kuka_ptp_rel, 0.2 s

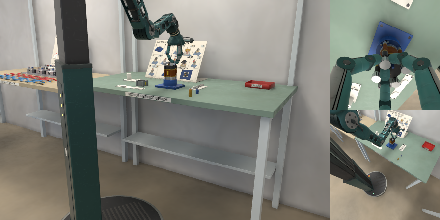R joints -35 29 81 -8 -71 -168, 516 291 1005, 0 0 -100, -92 -40 0, 16, tips 0 -16 151, 14 8 152, -14 8 151. Torso joints 826. Base. Camera -300 -1184 1166, 43 86 -26, 89 -45 0

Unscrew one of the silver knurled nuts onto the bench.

PTP_REL {A1 0.02, A2 0.02, A3 0.45, A4 0.08, A5 -0.38, A6 -0.33}
GRIP(1.4)
SET_thumb({thumb_x 0.0, thumb_y -3.4, thumb_z 2.2})
SET_index({index_x 3.8, index_y 2.4, index_z 2.0})
SET_middle({middle_x -4.3, middle_y 1.9, middle_z 2.8})
